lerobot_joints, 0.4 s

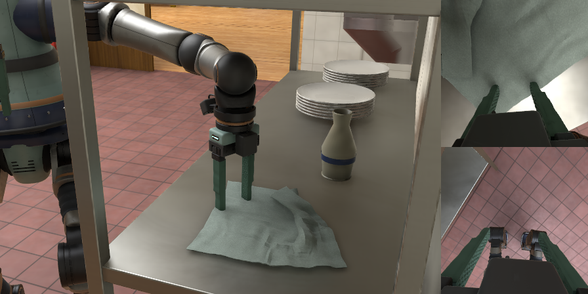R joints 103 3 -83 80 -78 100 -101, 408 43 173, 0 0 -100, 0 -100 0, 80. L joints 68 52 -56 58 70 -97 29, 518 465 14, 0 0 -100, 46 -89 0, 50. Torso joints 150. Camera 1262 288 432, -90 19 -38, 20 98 0
{"right_j1.pos": 103.3, "right_j2.pos": 3.1, "right_j3.pos": -82.7, "right_j4.pos": 80.5, "right_j5.pos": -78.1, "right_j6.pos": 99.9, "right_j7.pos": -100.7, "right_grip.pos": 100, "left_j1.pos": 68.0, "left_j2.pos": 51.8, "left_j3.pos": -55.6, "left_j4.pos": 58.3, "left_j5.pos": 69.8, "left_j6.pos": -96.9, "left_j7.pos": 28.7, "left_grip.pos": 62, "t1.pos": 150.4}

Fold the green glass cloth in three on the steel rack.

{"right_j1.pos": 103.3, "right_j2.pos": 3.0, "right_j3.pos": -82.7, "right_j4.pos": 80.3, "right_j5.pos": -78.1, "right_j6.pos": 100.0, "right_j7.pos": -100.8, "right_grip.pos": 100, "left_j1.pos": 67.3, "left_j2.pos": 52.3, "left_j3.pos": -55.6, "left_j4.pos": 59.9, "left_j5.pos": 69.9, "left_j6.pos": -97.0, "left_j7.pos": 29.7, "left_grip.pos": 63, "t1.pos": 149.9}
